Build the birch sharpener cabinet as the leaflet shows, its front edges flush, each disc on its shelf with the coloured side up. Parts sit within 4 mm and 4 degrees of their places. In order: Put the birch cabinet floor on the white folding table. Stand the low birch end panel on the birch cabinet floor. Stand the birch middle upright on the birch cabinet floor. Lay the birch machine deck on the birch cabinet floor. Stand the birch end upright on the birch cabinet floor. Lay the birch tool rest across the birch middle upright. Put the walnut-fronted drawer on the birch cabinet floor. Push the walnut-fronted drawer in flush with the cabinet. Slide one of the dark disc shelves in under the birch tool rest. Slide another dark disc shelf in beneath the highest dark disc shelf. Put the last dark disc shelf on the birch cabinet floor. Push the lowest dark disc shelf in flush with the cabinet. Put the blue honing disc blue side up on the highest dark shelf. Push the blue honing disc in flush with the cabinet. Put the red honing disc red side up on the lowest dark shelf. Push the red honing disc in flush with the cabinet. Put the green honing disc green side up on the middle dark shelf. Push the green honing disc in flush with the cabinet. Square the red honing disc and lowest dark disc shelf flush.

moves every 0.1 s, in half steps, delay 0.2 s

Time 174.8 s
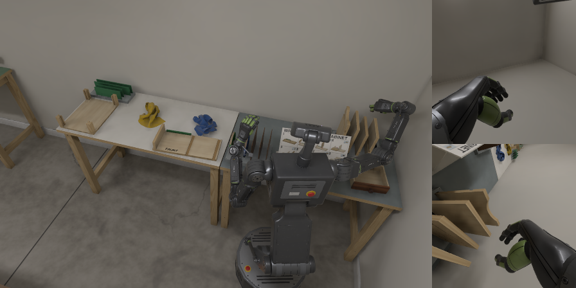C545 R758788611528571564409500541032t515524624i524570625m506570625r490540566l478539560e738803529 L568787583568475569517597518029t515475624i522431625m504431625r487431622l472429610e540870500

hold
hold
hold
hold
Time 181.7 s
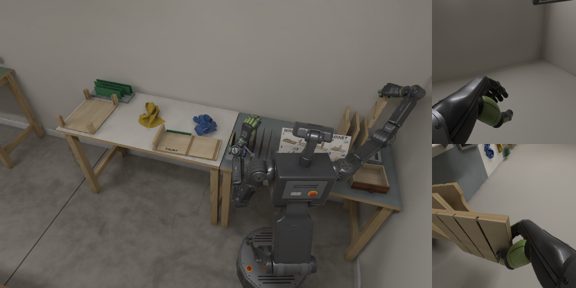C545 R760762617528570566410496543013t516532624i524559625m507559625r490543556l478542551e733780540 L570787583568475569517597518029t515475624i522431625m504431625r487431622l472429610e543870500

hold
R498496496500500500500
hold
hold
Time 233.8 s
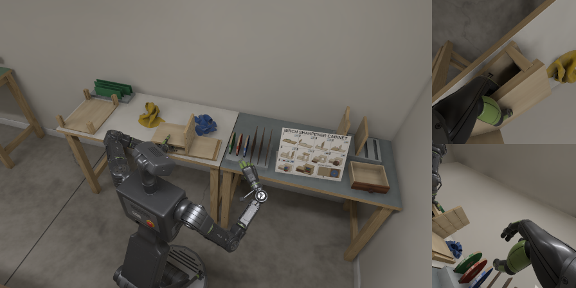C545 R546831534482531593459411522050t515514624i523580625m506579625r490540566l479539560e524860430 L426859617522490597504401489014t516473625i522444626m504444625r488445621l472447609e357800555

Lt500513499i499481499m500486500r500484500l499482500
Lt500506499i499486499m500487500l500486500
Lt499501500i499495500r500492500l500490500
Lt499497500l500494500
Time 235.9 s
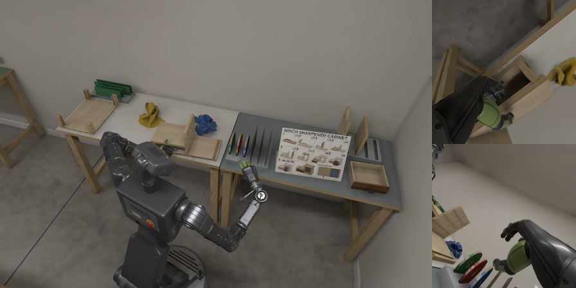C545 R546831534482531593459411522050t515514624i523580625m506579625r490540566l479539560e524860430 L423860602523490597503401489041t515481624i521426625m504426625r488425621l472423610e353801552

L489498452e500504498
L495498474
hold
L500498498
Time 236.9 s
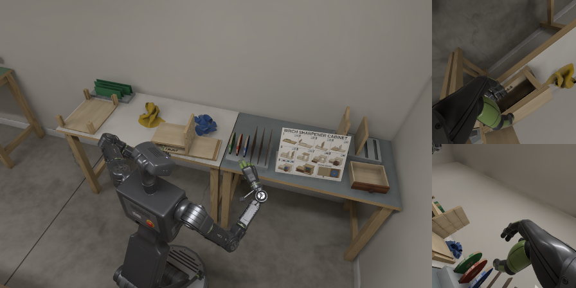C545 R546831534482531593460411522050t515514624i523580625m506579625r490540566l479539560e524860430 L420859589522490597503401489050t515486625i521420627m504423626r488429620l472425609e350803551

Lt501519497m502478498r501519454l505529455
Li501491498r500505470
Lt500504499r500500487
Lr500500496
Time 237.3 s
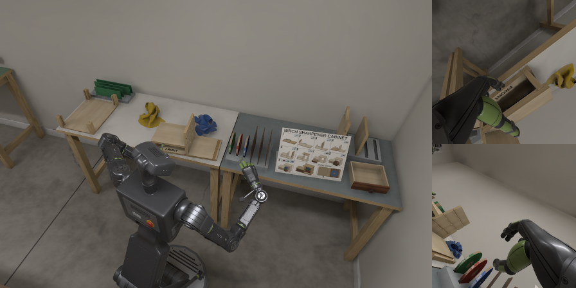C545 R546831534482531593460411522050t515514624i523580625m506579625r490540566l479539560e524860430 L420859589522490597503401489096t515511623i523395625m506395626r490460570l479462566e350803551

R496496496 L498500498t500495501i500505501m500506500r501500498l500499496
R486490482504500502500 L494512492494498504500t500487501i500512500m500512500
R471484467506500506500 L490524488486496508500t500486501i500511500m500512500
R455474447512500512500 L484538482480494510500t500489501i500507499m500512500
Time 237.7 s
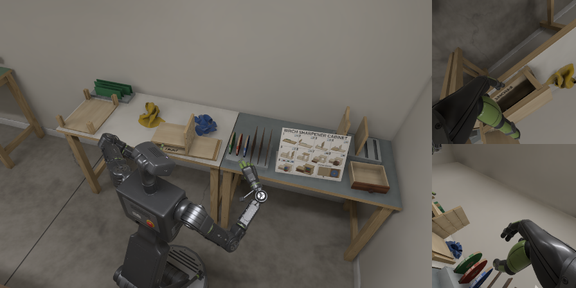C545 R546830534482531593460411521050t515514624i523580625m506579625r490540566l479539560e524861429 L420860589522491597504401489096t515510624i523399626m506397625r490460566l478461561e350803551

R443466431518500516500 L478548476474492513500i500509499m500512500
R437464425522498520500e421532458 L473548473470492515500i500512500m500512500
R435466425524498524500e409530466 L473540473468490513500t500499498i500512500m500512500
R435466425525498526500 L473530473468486511500t500494499i500512500m500512500
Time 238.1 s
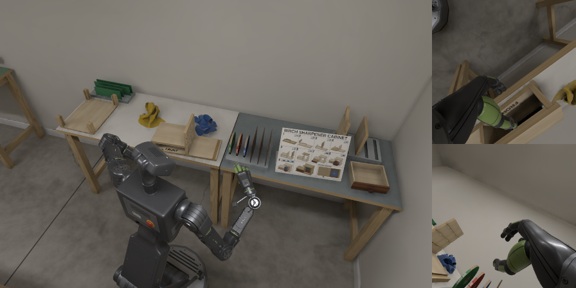C545 R535824521479519596469406512050t515514624i523580625m506579625r490540566l479539560e515865420 L416870585517509598513401507068t515496626i523413625m506413625r490460566l478461559e351804551

R435466425527496525500e415514452 L471518471468482511500t500491499i500511500m500511500
R435464425526496523500e427500437 L473506469470480509500t500490500i500505500m500505500
R435464427526496523500e431490429 L479494466472480505500t500489500i500504500m500503500
R435464427524496522500e437482427 L487480466472478501500t500493500i500501500m500501500
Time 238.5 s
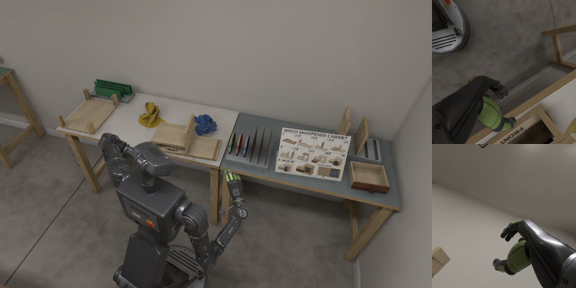C545 R521816505476497597487401493050t515514624i523580625m506579625r490540566l479539560e495870411 L409877579505533594519407532047t515489624i523428625m506428625r490460566l478461559e351803551

R439468431520498518500e445476427 L491468466472476499500t500493499i500506499m500506499r500500499l501500499
R451474445514498514500e461476439 L501454468474476495500t500496500i500501500m500501500r499500500l501500500
R467480463508498508500e477480456 L509442470478474490500t500495500i500502500m500502500r499500500
R486488480504498504500e492488478 L519432474480474484500t501484497i499506499m500506498r500499498l500500499
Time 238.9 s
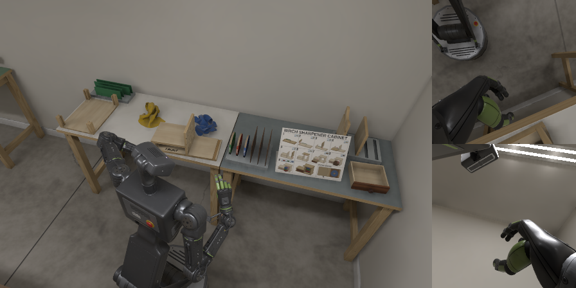C545 R508808490477478595502403478050t515514624i523580625m506579625r490540566l479539560e481866394 L405873571490552585511416553033t515480624i523432625m506432625r490460565l479461559e349799551

R496496494 L528424477480476482500t499499500i500498500m500498500r500500501l500500501
L534416483482478480500l500500501
R502500500 L536410487484478476500r500500501
L536404493485478474500e494466494
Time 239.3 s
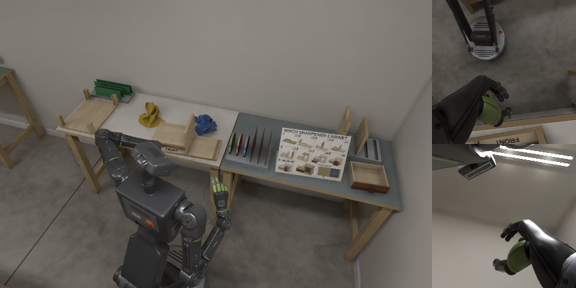C545 R504806486477475594505403475050t515514624i523580625m506579625r490540566l479539560e478863388 L410858565482567573491426566024t516472623i523433625m506433624r490460565l479461559e347794550

L536402499487480474500t500501500e498468496
L536402505487482472500e500474496
L534402511485482472500e498478496
L532404515485482472500e498476496
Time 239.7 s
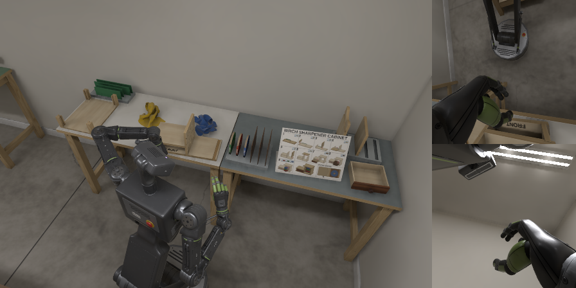C545 R504806486477474594505403475050t515514624i523580625m506579625r490540566l479539560e478863388 L418837564486577562466437570032t515477624i523430625m506430625r490460566l478461560e346787549

L530406519485482472500
L527410525485484472500
L523416528485486472500
L519420532483486472500
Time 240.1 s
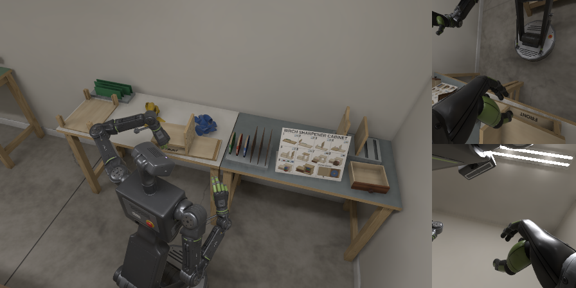C545 R504806486477475594505403475050t515514624i523580625m506579625r490540566l479539560e478863388 L425817568496586551444456570032t515477624i523430625m506430625r490460566l478461560e346782548

L517426536481484472500
L513432540481484474500
L511438542481486474500
L509446542481486474500e510490504
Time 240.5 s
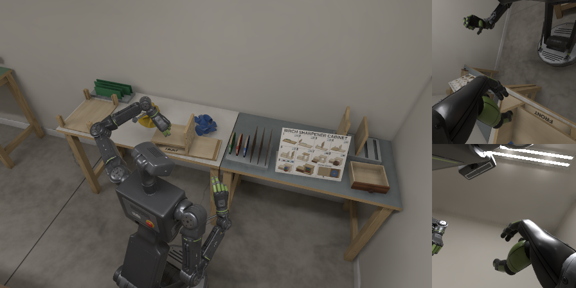C545 R504806486477475594505403475050t515514624i523580625m506579625r490540566l479539560e478863388 L430800575510591539429479567032t515477624i523430625m506430625r490460566l478461560e347780549

L507454540484488476500
L503464534488490482500
L502478524490492488500
L502488510494496494500
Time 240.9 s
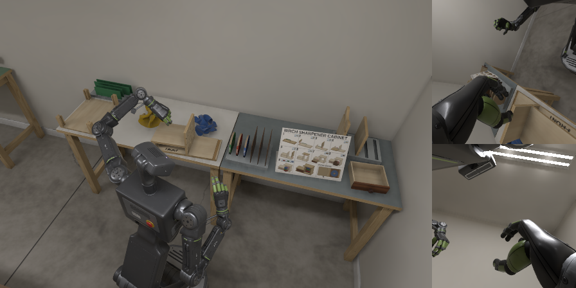C545 R504806486477475594505403475050t515514624i523580625m506579625r490540566l479539560e478864388 L432788585524593527421503561032t515477624i523430625m506430625r490460566l478461560e350778550

hold
hold
L502498496502500500500
L500498498
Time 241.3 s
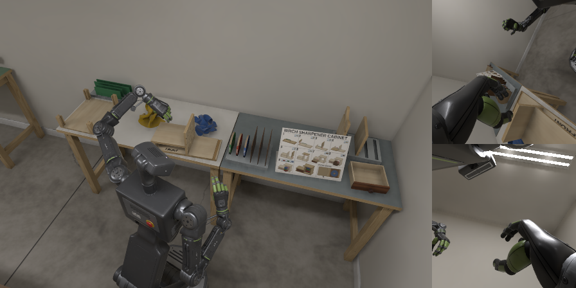C545 R504806486477475594505403475050t515514624i523580625m506579625r490540566l479539560e478864388 L432787586526593525420507559032t515477624i523430625m506430625r490460566l478461560e351778550

L500498498
hold
R502500498
R504500498 L504498496
hold
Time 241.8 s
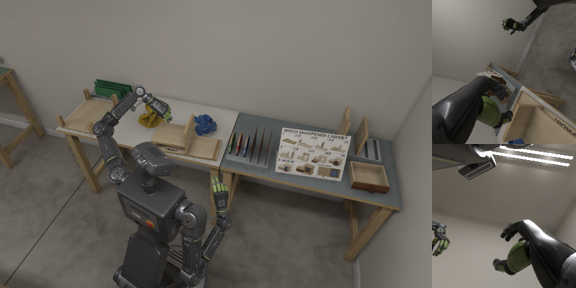C545 R504806486477475594505403475050t515514624i523580625m506579625r490540566l479539560e478864388 L432787586527593526420507559032t515477624i523430625m506430625r490460566l478461560e351778550

hold
hold
L500498498
B502498499
B506496498
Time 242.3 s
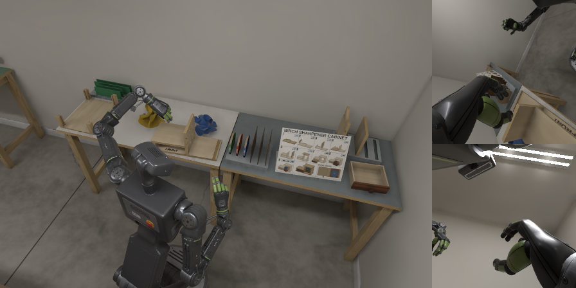C545 R505807486477475594505403475050t515514624i523580625m506579625r490540566l479539560e478864388 L432787586527593526420507559032t515477624i523430625m506430625r490460566l478461560e351778550

R504500498 B510492496
B514489494
B518486492
B522483490
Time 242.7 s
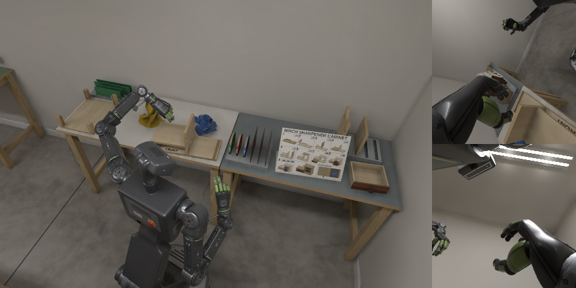C545 R508806487478475594505403475050t515514624i523580625m506579625r490540566l479539560e481864389 L436787587527593526420507560032t515477624i523430625m506430625r490460566l478461560e354778552

B526479489
B529477488
B532474486
B535472484
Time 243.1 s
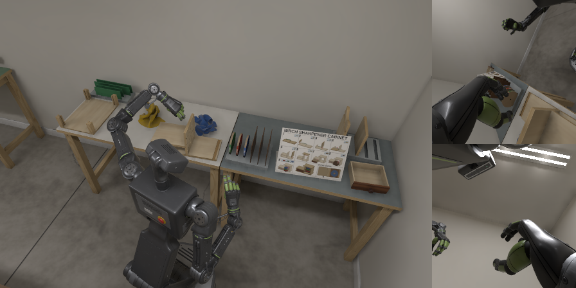C545 R522807489481475595504403475050t515514624i523580625m506579625r490540566l479539560e490864392 L453787592528593525422507562032t515477624i523430625m506430625r490460566l478461560e369778558

B539469483
B542467482
B544464481
B547462480
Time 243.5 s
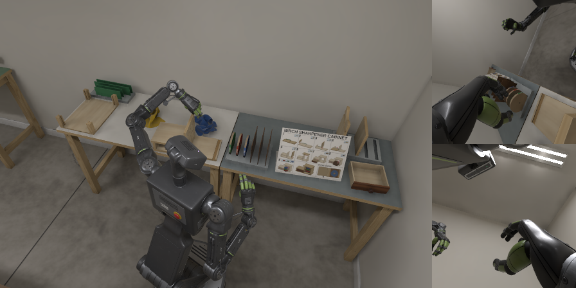C545 R543807491486475596503403475050t515514624i523580625m506579625r490540566l479539560e506864396 L480787597529593523425507566032t515477624i523430625m506430625r490460566l478461560e393778568

B549461479
B551459478
B552457477
B554456476
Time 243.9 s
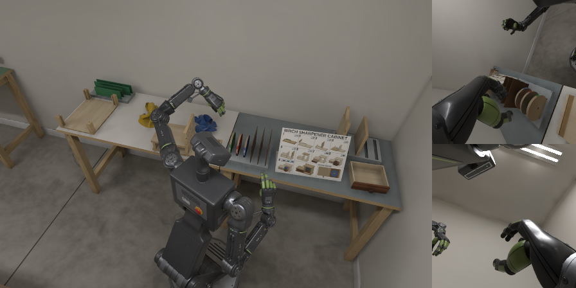C545 R572807493492475596502403475050t515514624i523580625m506579625r490540566l479539560e528864400 L515787603530593521430507571032t515477624i523430625m506430625r490460566l478461560e425778578

B555456476
B556455476
B557454475
B558453475
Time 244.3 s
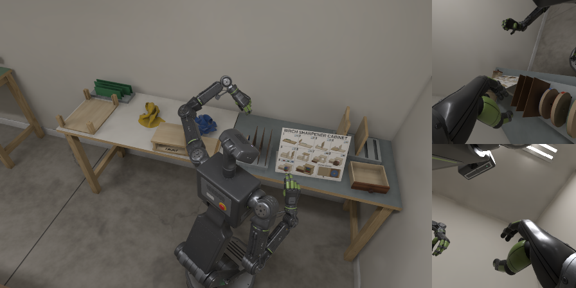C545 R604807493499475597500403475050t515514624i523580625m506579625r490540566l479539560e553864403 L556787606532593519435507576032t515477624i523430625m506430625r490460566l478461560e464778588

B557454475
B556454475
B556454475
B556455476
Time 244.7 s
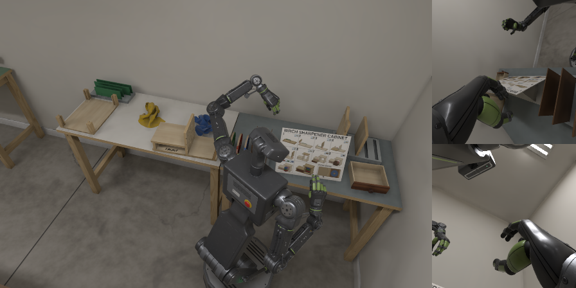C545 R639807490506475597498403475050t515514624i523580625m506579625r490540566l479539560e581864404 L599787607533593516441507580032t515477624i523430625m506430625r490460566l478461560e505778596

B554456477
B553457477
B551459478
B550460478
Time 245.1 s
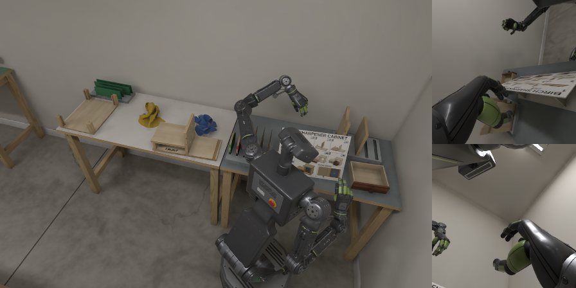C545 R671807484513475596496403475050t515514624i523580625m506579625r490540566l479539560e607864403 L640787604534593514447507585032t515477624i523430625m506430625r490460566l478461560e547778600

B548461479
B545464480
B543466482
B540468483
